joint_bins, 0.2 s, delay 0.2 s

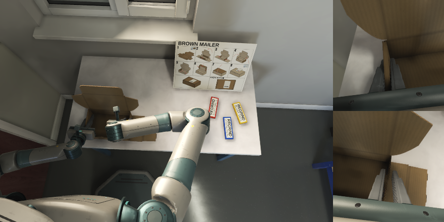R joints 61 24 -98 125 31 -96 102, 491 -48 900, 45 0 -89, 0 -100 0, 18. L joints 24 41 -78 120 -23 -75 84, 525 181 822, 81 0 -58, -2 -100 -3, 10. Torso joints 829. Base. Camera 177 -262 1969, 33 1 -94, 4 -100 0

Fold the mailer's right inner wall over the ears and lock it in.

132 149 133 124 157 146 109 0 128 128 128 128 128 128 128 18 128 128 128 128
